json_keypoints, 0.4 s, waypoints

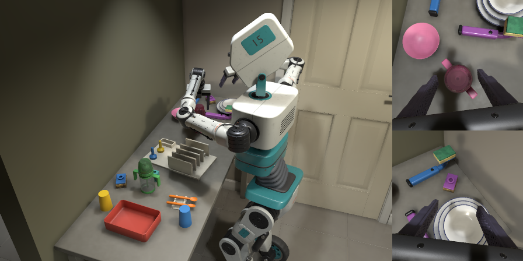R 490 -486 190, 50 -28 -82, -49 -87 0, 84. L 504 -178 160, 18 -30 -94, -86 -51 0, 86. Base. Camera -458 1311 1119, 47 -71 -53, -84 -54 -2
{"right": {"points": [430.6, -452.6, 288.8, 515.8, -440.7, 190.3, 465.1, -531.6, 190.5]}, "left": {"points": [482.8, -142.3, 273.0, 458.3, -205.0, 160.4, 549.7, -151.0, 160.6]}, "base": [0.0, 0.0, 0.000]}

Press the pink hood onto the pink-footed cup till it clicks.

{"right": {"points": [430.5, -452.6, 288.8, 515.6, -440.7, 190.3, 465.0, -531.6, 190.5]}, "left": {"points": [466.8, -112.5, 334.5, 454.9, -182.1, 223.9, 539.7, -118.3, 225.6]}}
